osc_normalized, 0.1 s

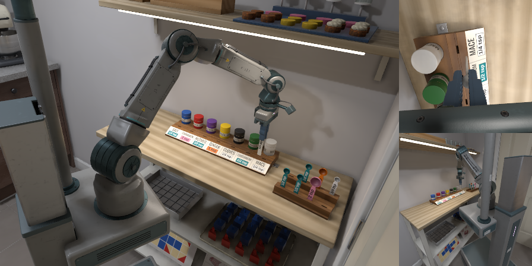R 625 -34 982, 1 -1 -100, -94 -35 -1, 8. Base. Camera -135 -684 1544, 50 71 -50, 84 -55 6

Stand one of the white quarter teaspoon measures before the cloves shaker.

[-0.041, 0.134, -0.001, 0.000, 0.000, 0.000, 1.00, 0.000, 0.000, 0.000]
